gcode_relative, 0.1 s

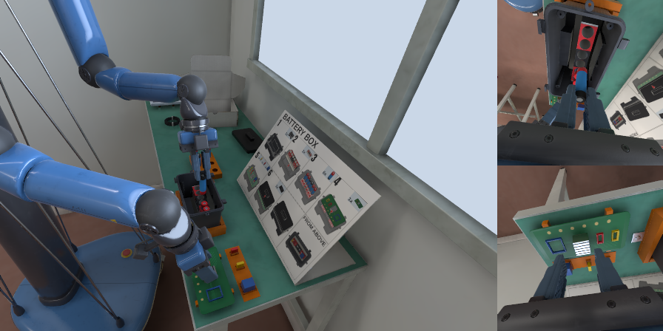R 480 -273 68, 35 11 -93, -31 95 0, 44. L 454 -50 157, 13 -36 -92, 95 33 0, 17. Base. Camera 505 -624 621, 10 80 -60, 99 -6 8

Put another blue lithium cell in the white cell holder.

T2 G91 G1 X-0.8 Y-2.0 Z-5.4 A0.0 B0.0 C0.0 S9.5
